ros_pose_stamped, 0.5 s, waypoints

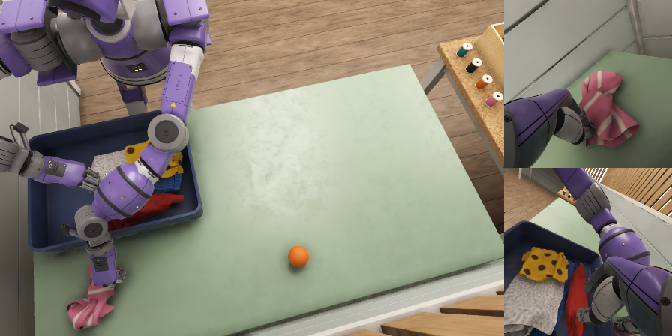R 374 -183 178, 0 1 -100, 34 94 1, 31, tips 15 24 124, 21 70 125, 4 70 125, -13 70 121. L 608 -191 23, 0 0 -100, -99 14 0, 0, tips 12 -45 124, 21 -45 124, 3 -51 126, -13 -47 122. Base. Camera 779 174 1040, -36 10 -93, 25 97 1
right_pose: {position: {x: 0.3743, y: -0.1828, z: 0.1778}, orientation: {x: 0.173, y: 0.985, z: 0.003, w: 0.000}}
right_gripper: {position: 0.0310}
right_thumb: {thumb_x: 0.0151, thumb_y: 0.0237, thumb_z: 0.1244}
right_index: {index_x: 0.0209, index_y: 0.0697, index_z: 0.1250}
right_middle: {middle_x: 0.0042, middle_y: 0.0697, middle_z: 0.1252}
right_ring: {ring_x: -0.0128, ring_y: 0.0698, ring_z: 0.1213}
left_pose: {position: {x: 0.6083, y: -0.1906, z: 0.0235}, orientation: {x: -0.655, y: 0.756, z: 0.001, w: 0.002}}
left_gripper: {position: 0.0000}
left_thumb: {thumb_x: 0.0120, thumb_y: -0.0450, thumb_z: 0.1235}
left_index: {index_x: 0.0210, index_y: -0.0447, index_z: 0.1237}
left_middle: {middle_x: 0.0034, middle_y: -0.0506, middle_z: 0.1257}
left_ring: {ring_x: -0.0129, ring_y: -0.0467, ring_z: 0.1220}
base: {forward: 0.0000, left: 0.0000, turn_left: 0.000}

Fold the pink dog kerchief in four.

right_pose: {position: {x: 0.3743, y: -0.1827, z: 0.1779}, orientation: {x: 0.173, y: 0.985, z: 0.003, w: 0.001}}
right_thumb: {thumb_x: 0.0151, thumb_y: 0.0238, thumb_z: 0.1244}
right_index: {index_x: 0.0210, index_y: 0.0702, index_z: 0.1252}
right_middle: {middle_x: 0.0039, middle_y: 0.0702, middle_z: 0.1255}
right_ring: {ring_x: -0.0130, ring_y: 0.0697, ring_z: 0.1213}
left_pose: {position: {x: 0.6071, y: -0.1883, z: 0.0712}, orientation: {x: -0.655, y: 0.755, z: 0.001, w: -0.001}}
left_thumb: {thumb_x: 0.0183, thumb_y: -0.0715, thumb_z: 0.1104}
left_index: {index_x: 0.0188, index_y: -0.0307, index_z: 0.1170}
left_middle: {middle_x: 0.0047, middle_y: -0.0407, middle_z: 0.1205}
base: {forward: -0.0001, left: 0.0001, turn_left: 0.000}
